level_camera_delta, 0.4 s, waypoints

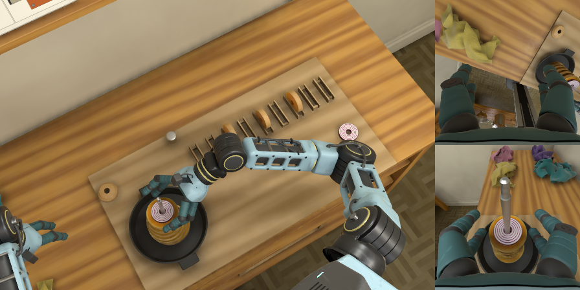R -152 1224 353, -73 53 -43, -50 1 86, 88, tips 19 -52 131, 19 52 131, -19 47 132, -19 -48 132. L -400 1115 222, 0 100 0, 62 0 78, 112, tips 19 66 131, 19 -66 131, -19 -66 131, -19 66 131. Base. Camera 1408, -2 92 39, 100 2 0

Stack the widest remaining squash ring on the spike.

R587487570509500485501t500500500i500499500m500505499r500496499 L500500500500500500500 B500500500
